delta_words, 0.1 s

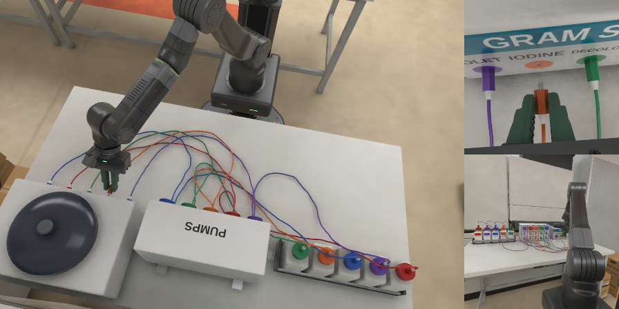R -310 911 359, -10 87 -49, -98 0 19, 14. Base. Camera 972, 5 89 46, 100 -6 0

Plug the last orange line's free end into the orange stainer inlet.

R left 1 down 7 near 5 ccw 1 close 14 B500500500
